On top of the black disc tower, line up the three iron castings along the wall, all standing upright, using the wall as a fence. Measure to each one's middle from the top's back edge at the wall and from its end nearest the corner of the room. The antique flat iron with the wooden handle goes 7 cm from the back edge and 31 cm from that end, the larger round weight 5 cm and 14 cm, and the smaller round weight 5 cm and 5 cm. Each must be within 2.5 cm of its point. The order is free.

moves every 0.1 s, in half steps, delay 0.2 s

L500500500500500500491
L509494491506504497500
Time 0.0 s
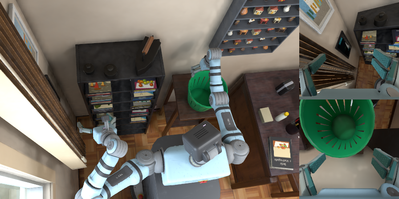C569 R607880442500600500401500486120e615842385 L462802340452562562587533535120e464797259

L526486479514508495485
L539482466523514492500
L546480457527516487490
L546480455529518487500
L546482457529518487490
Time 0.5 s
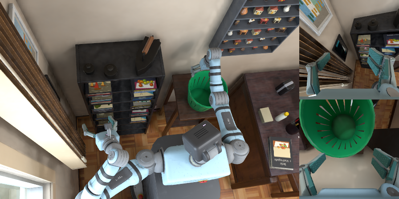C569 R607880442500600500401500486120e615841385 L468799334459556572591525533101e463804257

L546486459527518487500
L546488459527518487490
L546490459527518487500
L546492457529520487490
L546494457529520489500
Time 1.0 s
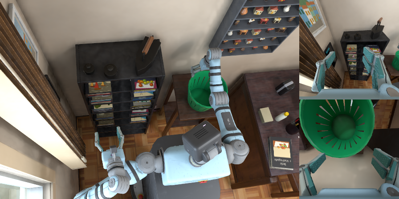C569 R607880442500600500401500486120e615841385 L480795322477536590597507522077e460821258

L544494457527520489491
L542496459527520489500
L542498457529520489500
L540500460529522491500
L540500460527522491500
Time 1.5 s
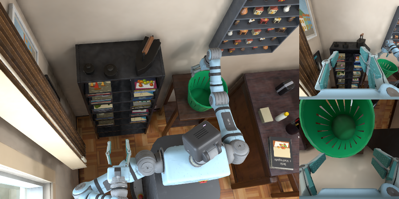C569 R607880442500600500401500486120e615842385 L491793311495510599600494505060e456831265

L538500462525522493500
L538502460528522495500
L536502462526522497500
L533500466522520500500
L524498477514514503500
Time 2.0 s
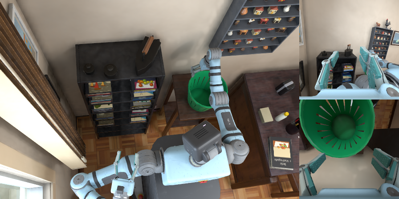C569 R607880442500600500401500486120e615842385 L501794300513482598598489485060e452834275

hold
L504500498
L502500498498502500500
hold
hold
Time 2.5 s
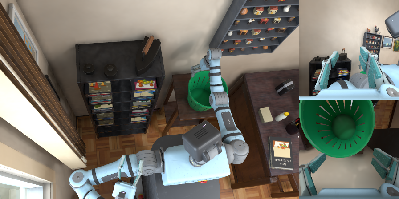C569 R607880442500600500401500486120e615842385 L505794296521474594597492476060e451832278

L508496499503504508500
L521488494506510519500
L534482496505512530500e493430527
L540482500504512534500e499396530
L546484499502512536500
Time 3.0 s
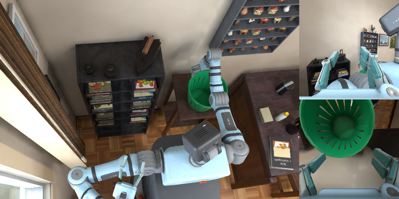C569 R607880442500600500401500486120e615842385 L507792295528474592596501471060e449825281

L548486497500514538500
L553472492499518530500
L560452480500526518500
L563432471499530506500
L563418471498532500500
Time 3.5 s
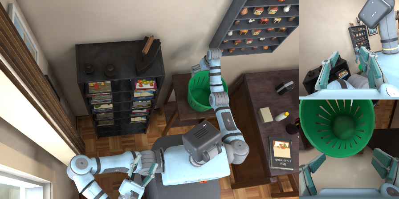C569 R607880442500600500401500486120e615842385 L520786294547485587586529459060e453797289

L554408480496530496500
L538398494493528493500
L520394514493526489500
L503398532493524487500
L491406551495524486500
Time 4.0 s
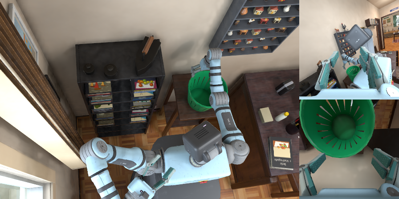C569 R607880442500600500401500486120e615842385 L533763290568491573573525436060e468771301

L485414568494524485500
L485426582496524482500
L483436590498524480500
L482448594500524478500
L480458601499524476500
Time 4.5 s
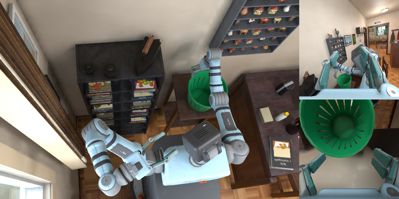C569 R607880442500600500401500486120e615842385 L532741306582489557558513419060e468776321

L479468603499524476500
L475478603499524474500
L471488606499526472500
L467498606499524470500
L463508603499522468500
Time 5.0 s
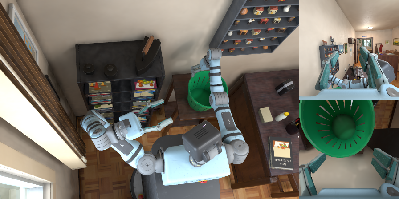C569 R607880442500600500401500486120e615842385 L527732332589473536538502407060e462798336

L460518593499520468500
L457530585498518466500
L458536575496514464500
L457542567494512464500
L456544559494512464500
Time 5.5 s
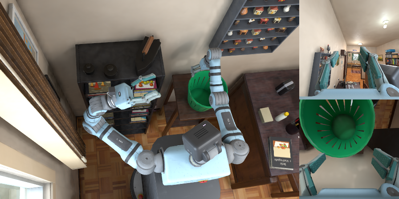C569 R607880442500600500401500486120e615842385 L517737357583448518517493402060e460824342

L457544553492510465500
L459546547488506463500
L464544542486504465500
L470542539484500465500
L478536537482498466500
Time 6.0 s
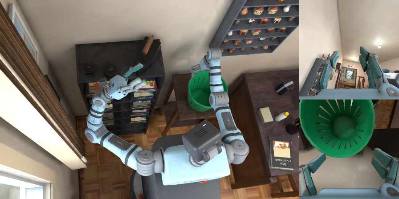C569 R607880442500600500401500486120e615842385 L505749372562424517505481402060e461844337

L486532538479498468500
L494528537477496470500
L496528537477494470500
L495528533477494470500
L495528529475494472500
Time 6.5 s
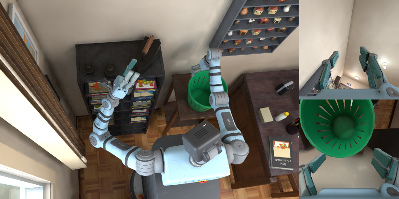C569 R607880442500600500401500486120e615842385 L501758382537413534499463407060e465857334

L497528528473494473500
L499530532471496475500
L504528538469498477500
L509528543468498479500
L515526549466500481500
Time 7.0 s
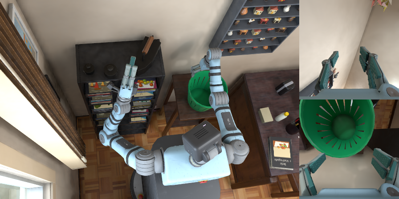C569 R607880442500600500401500486120e615842385 L500766391513418555491444418060e476867338

L520526552464502484500
L525524550464504486500
L529524547462504486500
L531526547460504486500
L533528543463504488500
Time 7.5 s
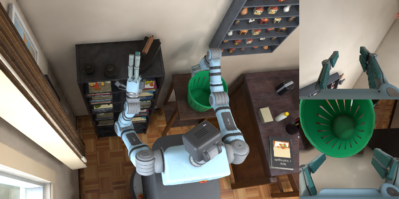C569 R607880442500600500401500486120e615842385 L505773404501437578480424439060e494869350

L534530541463504488500
L534530537461506488500
L532532535461504488500
L530534533461502490500
L529538531461502490500
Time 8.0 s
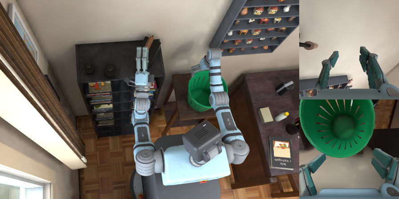C569 R607880442500600500401500486120e615842385 L514781415499467594469411468060e515861362

L527540531461500490500
L519546532461498490500
L512548533461496490500
L503550532463496492500
L497550528467494493500
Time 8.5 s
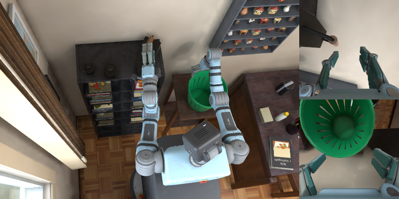C569 R607880442500600500401500486120e615842385 L520792424498500600460408500060e528852366

L494538521477494496500
hold
hold
hold
hold
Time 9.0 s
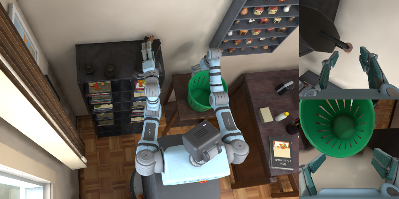C569 R607880442500600500401500486120e615842385 L520801429495521598456412516060e530849368

hold
L497504506489492495500
L495506511481482488500
L495506513476476486500
L497508512476476486500
L496512519476476486500
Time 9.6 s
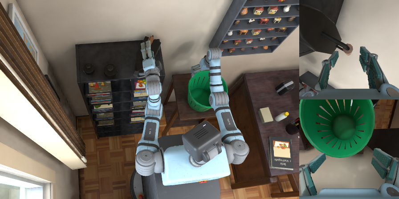C569 R607880442500600500401500486120e615842385 L519802430490528596452415519060e532845369

L492514523479480488500
L491516527487488491500
L491516527496494496500
L494510517
hold
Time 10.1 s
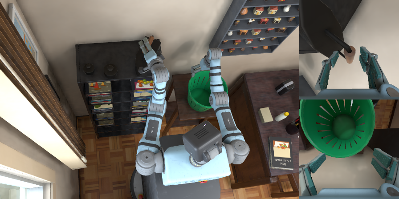C569 R607880442500600500401500486120e615842385 L518805436477547585439425525060e534836371

L500498500
L502498500500500500460
L500500500500500500460
L500500500500500500460
L500500500500500500460
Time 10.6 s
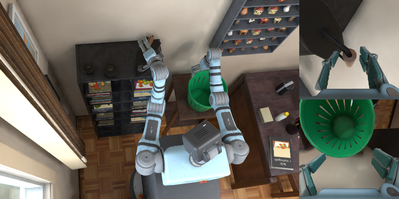C569 R607880442500600500401500486120e615842385 L517806438477547585438425525060e533836371

L500500500500500500466
hold
L502500498
L502492496
L501484494
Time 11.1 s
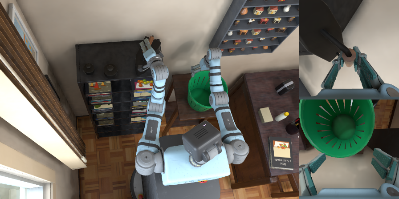C569 R607880442500600500401500486120e615842385 L517806438476547585438425524022e533836371

L503476492
L503470488
L504470485
hold
L506472483
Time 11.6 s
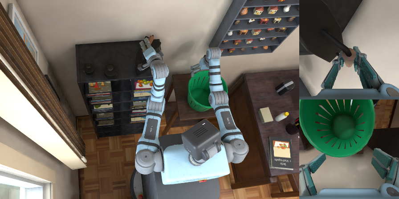C569 R606881443500600499401500486120e615842385 L517805439477549584438426526022e533834371

hold
hold
L501488488504510500500
L499488488502520500500
L495488488502530500500
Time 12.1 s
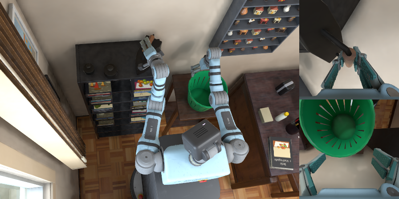C569 R607881442500600500401500486120e615842385 L517802438477548585439425525022e533832371

L493486489504534500500
L491486487502536498500
L491486487502536500500
L493486491502536500500
L493486495504536500500
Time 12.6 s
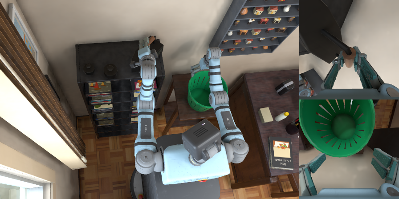C569 R607881443500600500401500486120e615842385 L516803438500548588447426541022e518833372

L492488499502536500500
L490488503502536500500
L491486507504536498500
L489486509504536498500
L487486513502534500500
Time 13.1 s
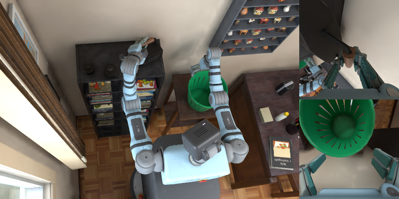C569 R607881443500600500401500486120e615842385 L513803440530549582465426557022e501830370

L487488513502534500500
L489490511504528498500
L491496507502520498500
L492500503502512500500
L494504497
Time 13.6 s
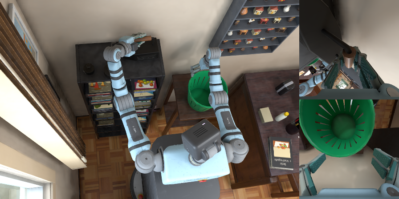C569 R606881443500600500401500486120e615842385 L510804447556547568485425565022e493820368

L495502494500500496500
L498510496498500496531
hold
L496506500
hold
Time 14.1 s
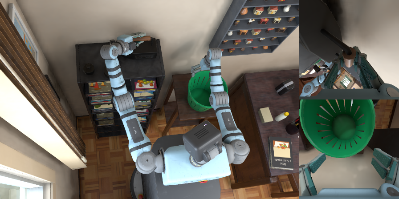C569 R607880442500600500401500486120e615842385 L509806448560547565490424564024e492817367

hold
hold
hold
hold
hold
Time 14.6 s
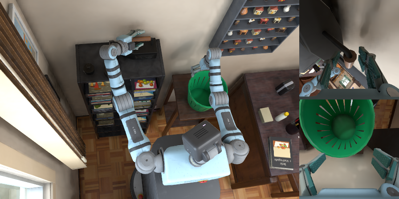C569 R607880442500600500401500486120e615842385 L509806448560547565488425565054e492817367

hold
L486490485
L471476469
L459466454
L452462447498500498500
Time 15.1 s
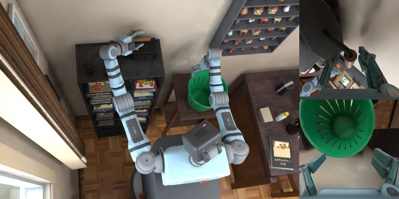C569 R607880442500600500401500486120e615842385 L508806447560547565488425565054e492817367

L453472451493490493500
L459488458488478485505
L466500463486474479500
L470506465484472478508
L470510467484474480500
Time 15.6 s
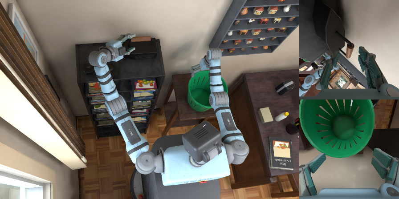C569 R607880441500600500401500486120e615842385 L497799435557546568479428566057e483818363

L472514465484474480505
L472516463484474480500
L472516463482474478505
L472518465482474478500
L472520465484472480506
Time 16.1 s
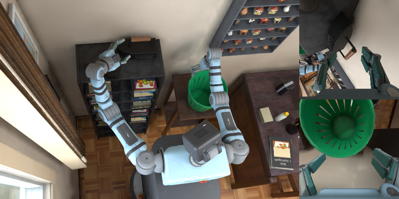C569 R607880442500600500401500486120e615841385 L489801426547546576449444565070e475828357

L474520465484472480500
L476520464484474480505
L476520462484474478500
L474522463484472478500
L474522463484472480500
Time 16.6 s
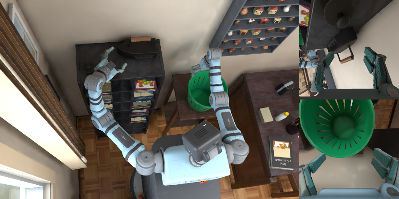C569 R607880442500600500401500486120e615841385 L482806417536549580425464555087e468834350

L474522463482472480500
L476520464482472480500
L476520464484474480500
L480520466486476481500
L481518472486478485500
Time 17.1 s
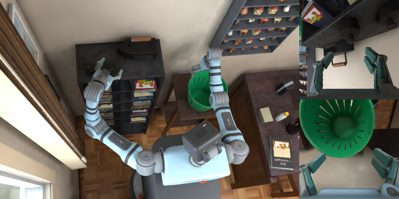C569 R607880442500600500401500486120e615841385 L475811407524554580408487536086e461837340

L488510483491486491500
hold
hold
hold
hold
